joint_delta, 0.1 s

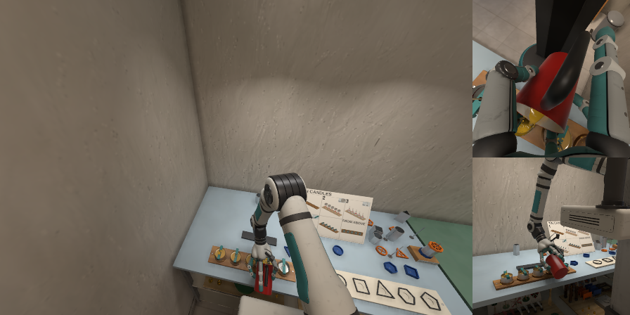R joints -22 60 105 3 57 -49, 334 126 935, -63 -22 -74, 21 88 -43, 76, tips 0 -46 146, 99 -33 140, 26 37 146, -27 39 146, -89 -29 145. Torso joints 893. Base. Camera 29 206 1854, 79 15 -59, 19 -98 0

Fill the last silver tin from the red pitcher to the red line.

R495486527494454513485t500527490i501500500m490480493r512478493l500500500 B500500500
